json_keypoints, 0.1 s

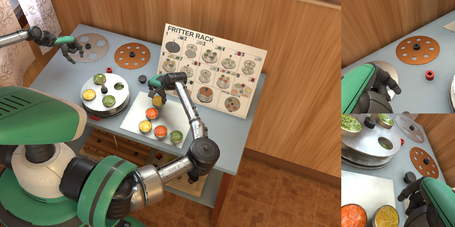R 578 -65 57, 0 0 -100, 42 91 0, 42, tips 15 8 124, 15 86 126, 6 43 74, -10 40 66, -22 39 60. L 590 339 96, -7 -40 -91, -99 17 1, 20, tips 15 -22 124, 15 -71 125, 6 -44 74, -10 -40 66, -21 -39 60. Base. Camera -187 -507 1213, 51 25 -83, 43 -90 -1
{"right": {"points": [578.0, -65.1, 176.7, 564.5, -93.4, 56.8, 590.8, -37.4, 56.6], "thumb": [14.7, 7.5, 124.4], "index": [14.6, 85.8, 125.7], "middle": [6.4, 43.1, 73.7], "ring": [-9.6, 40.0, 65.8], "little": [-21.6, 39.4, 59.6]}, "left": {"points": [598.9, 387.2, 206.0, 570.3, 342.8, 96.4, 609.5, 336.2, 96.0], "thumb": [15.0, -22.5, 124.5], "index": [15.3, -70.8, 125.1], "middle": [6.3, -43.5, 74.3], "ring": [-10.0, -40.3, 66.1], "little": [-21.1, -39.0, 59.6]}, "base": [0.0, 0.0, 0.000]}

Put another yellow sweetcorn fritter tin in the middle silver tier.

{"right": {"points": [578.3, -65.0, 159.6, 565.7, -91.4, 39.7, 590.1, -39.3, 39.4], "thumb": [15.2, 11.0, 124.4], "index": [15.6, 84.0, 125.7], "middle": [6.5, 43.6, 73.1], "little": [-21.5, 39.5, 59.7]}, "left": {"points": [598.8, 387.1, 206.0, 570.5, 342.7, 96.4, 609.2, 336.2, 96.1], "thumb": [15.1, -22.5, 125.0], "index": [15.1, -70.9, 125.1], "middle": [6.4, -43.6, 74.7], "ring": [-9.8, -40.3, 66.6], "little": [-20.7, -39.0, 59.6]}}
